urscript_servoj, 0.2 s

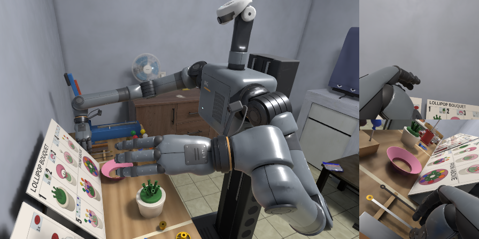R joints 51 45 -41 54 101 -81 -85, 630 -283 824, 0 0 -100, -3 100 0, 13, tips 17 32 123, 25 62 125, 6 62 125, -13 40 67. L joints -12 37 46 126 -90 65 -155, 442 318 1175, 44 -73 -52, -89 -30 -33, 96, tips 17 13 122, 29 -106 123, 6 -107 125, -18 -107 121. Torso joints 653. Base. Camera 506 667 1415, -31 -85 -42, -95 32 5
servoj([0.8835, 0.7798, -0.7207, 0.9441, 1.7593, -1.4150, -1.4909]) # right
rq_move(220) # right
set_thumb([0.017, 0.032, 0.123]) # right
set_index([0.025, 0.062, 0.125]) # right
set_middle([0.006, 0.062, 0.125]) # right
set_ring([-0.013, 0.040, 0.067]) # right
servoj([-0.2118, 0.6430, 0.7946, 2.1988, -1.5783, 1.1305, -2.7012]) # left
rq_move(0) # left
set_thumb([0.017, 0.013, 0.122]) # left
set_index([0.029, -0.106, 0.123]) # left
set_middle([0.006, -0.107, 0.125]) # left
set_ring([-0.018, -0.107, 0.121]) # left
set_torso([0.653])
set_base([0.000, 0.000, 0.0000])

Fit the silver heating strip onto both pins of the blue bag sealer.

servoj([0.8826, 0.7503, -0.7244, 0.8964, 1.7488, -1.4024, -1.5231]) # right
rq_move(218) # right
set_base([0.000, 0.000, 0.0001])
